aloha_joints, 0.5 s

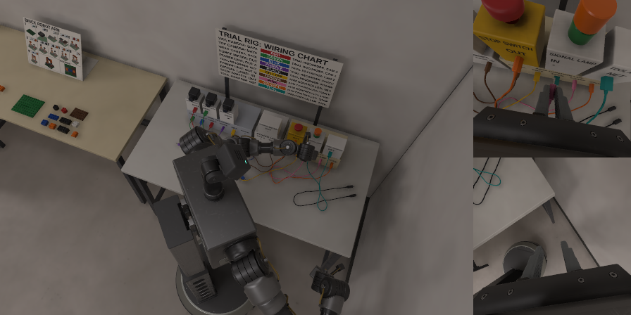R joints 23 62 -37 131 -77 -36 111, 391 -343 209, 34 16 -93, 42 -91 0, 35. L joints 31 13 -33 85 -15 -97 86, 619 242 174, 36 35 -86, 70 -71 0, 12. Torso joints 927. Base. Camera -65 -499 1874, 18 44 -88, 92 -39 -1
[0.547, 0.235, -0.573, 1.492, -0.259, -1.688, 1.494, 0.11, 0.405, 1.084, -0.642, 2.286, -1.342, -0.630, 1.930, 0.32, 0.927, 0.000, 0.000, 0.000]

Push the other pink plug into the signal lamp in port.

[0.561, 0.237, -0.549, 1.458, -0.261, -1.668, 1.474, 0.00, 0.406, 1.083, -0.643, 2.285, -1.343, -0.630, 1.930, 0.32, 0.927, 0.000, 0.000, 0.000]
